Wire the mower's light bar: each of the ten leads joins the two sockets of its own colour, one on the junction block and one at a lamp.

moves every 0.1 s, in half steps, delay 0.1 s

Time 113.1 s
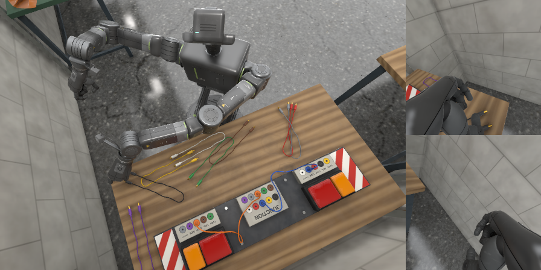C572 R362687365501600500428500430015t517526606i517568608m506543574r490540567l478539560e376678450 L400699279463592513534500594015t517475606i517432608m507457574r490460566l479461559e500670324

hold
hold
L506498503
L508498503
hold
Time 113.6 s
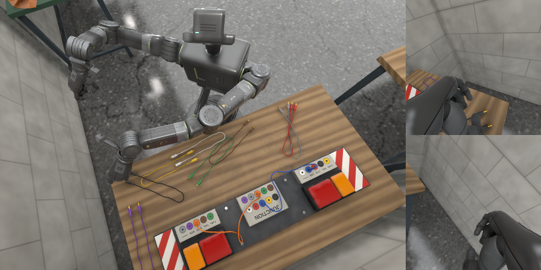C572 R362687365501600500428500430015t517526606i517568608m506543574r490540567l478539560e376678450 L400699279463592513534500594015t517475606i517432608m507457574r490460566l479461559e500670324

hold
hold
L504534501
L504574501
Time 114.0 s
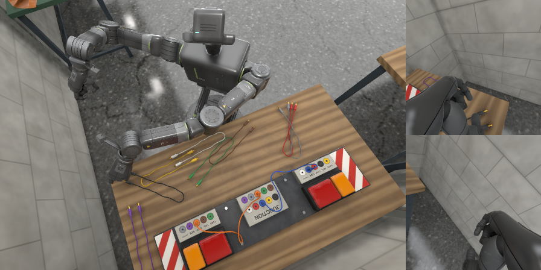C572 R362687365501600500428500430015t517526606i517568608m506543574r490540567l478539560e376678450 L400699279463592513534500594015t517475606i517432608m507457574r490460566l479461559e501670323

L504600501
L502598500
L504596503e503546494
L503590504
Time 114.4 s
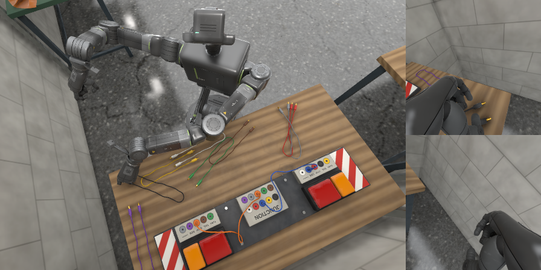C572 R362687365501600500428500430015t517526606i517568608m506543574r490540567l478539560e376678450 L401720279463592513534500594015t517475606i517432608m507457574r490460566l479461559e503680319

L504576503
L504564501
L502536500
L504512501
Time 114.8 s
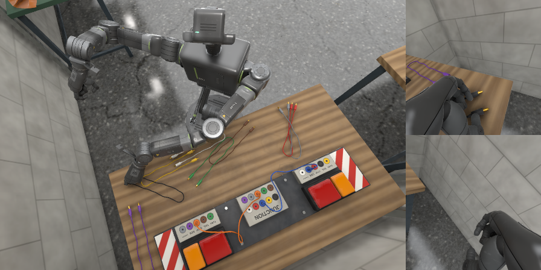C572 R362687365501600500428500430015t517526606i517568608m506543574r490540567l478539560e376678450 L401736279463592513534500594015t517475606i517432608m507457574r490460566l479461559e504689319

hold
hold
hold
L504510501498502500500
L506524501
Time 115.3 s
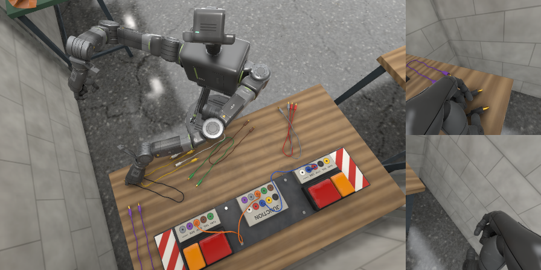C572 R362687365501600500428500430015t517526606i517568608m506543574r490540567l478539560e376678450 L401736279463592513534500594015t517475606i517432608m507457574r490460566l479461559e504690319

L508530501500502500500
L506524503
L504516503
L502510502
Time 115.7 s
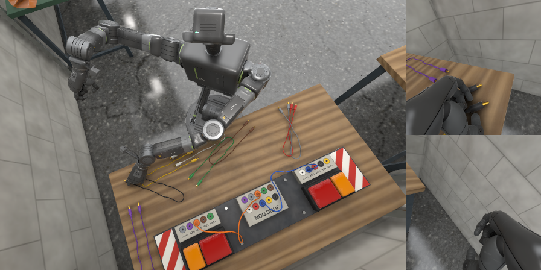C572 R362687365501600500428500430015t517526606i517568608m506543574r490540567l478539560e376678450 L401742279464592514535500594015t517475606i517432608m507457574r490460566l479461559e504693319

L502506500
hold
hold
Lt500499500
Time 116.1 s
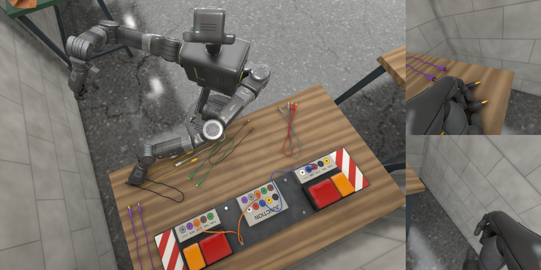C572 R362687365501600500428500430015t517526606i517568608m506543574r490540567l478539560e376678450 L401743279463592513535500594015t517475606i517432608m507457574r490460566l479461559e504694319

hold
Lt500495500i500505500
hold
Li501505500
Li501505500
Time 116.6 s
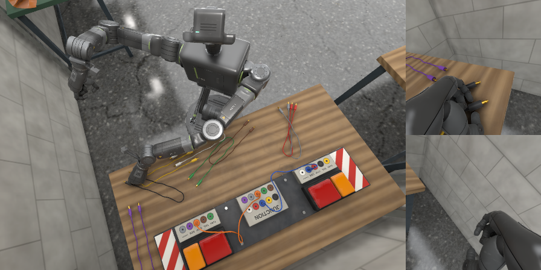C572 R362687365501600500428500430015t517526606i517568608m506543574r490540567l478539560e376678450 L401743279463592513535500594009t518471606i518436608m507457574r490460566l479461559e504694319

Lt500498500i501505500
Li500505500
Lt500497500i500505500
Lt499496500i500505500
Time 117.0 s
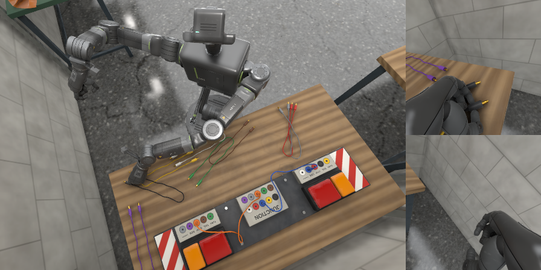C572 R362687365501600500428500430015t517526606i517568608m506543574r490540567l478539560e376678450 L401743279463592513535500594005t518469606i518441608m507457574r490460566l479461559e504694319

Lt500496499i501504498
Lt501485492i503514491m500500498r500500498l500500498
Lt503476484i505522482m500500497r500500497
Lt503475484i505523482m500500497l501500497
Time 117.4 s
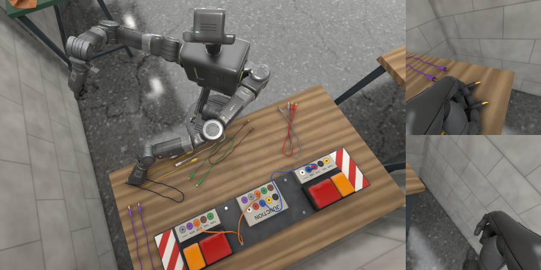C572 R362687365501600500428500430015t517526606i517568608m506543574r490540567l478539560e376678450 L401743279464592513535500594001t518466605i519443607m507457573r490460565l479461558e504694319

Lt503479488i505521486m500500497r500500497l501499497
Lt502482491i503517490m500500497r500500497
Lt502487494i503514493m500500497l500500498
Lt502485492i503516491m500500497r500499497l500500498
